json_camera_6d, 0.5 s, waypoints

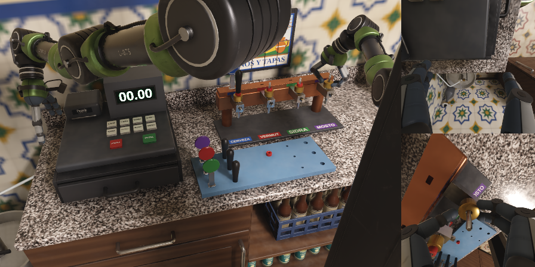R 487 -188 1227, 4 80 60, 84 30 -46, 29, tips 0 -25 129, 12 22 131, -12 21 131. L -456 -28 960, 4 80 60, 9 60 -80, 126, tips 0 75 145, 12 -74 147, -12 -74 147. Base. Camera 1687, -4 -80 -60
{"right": {"position": [0.487, -0.188, 1.227], "rotation": [0.548, -0.521, 0.655, 0.836, 0.302, -0.459], "gripper": 0.029, "thumb": [0.000, -0.025, 0.129], "index": [0.012, 0.022, 0.131], "middle": [-0.012, 0.021, 0.131]}, "left": {"position": [-0.456, -0.028, 0.960], "rotation": [0.995, -0.089, 0.050, 0.093, 0.595, -0.798], "gripper": 0.126, "thumb": [0.000, 0.075, 0.145], "index": [0.012, -0.074, 0.147], "middle": [-0.012, -0.074, 0.147]}, "base": [0.000, 0.000, 0.000]}

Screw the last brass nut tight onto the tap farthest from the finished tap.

{"right": {"position": [0.486, -0.188, 1.228], "rotation": [0.763, -0.412, 0.498, 0.645, 0.439, -0.625], "gripper": 0.007, "thumb": [0.000, 0.001, 0.113], "index": [0.012, -0.005, 0.116], "middle": [-0.012, -0.003, 0.117]}, "left": {"position": [-0.456, -0.028, 0.961], "rotation": [0.994, -0.096, 0.054, 0.101, 0.591, -0.800], "gripper": 0.126, "thumb": [0.000, 0.075, 0.145], "index": [0.012, -0.074, 0.147], "middle": [-0.012, -0.074, 0.147]}, "base": [0.000, 0.000, 0.000]}
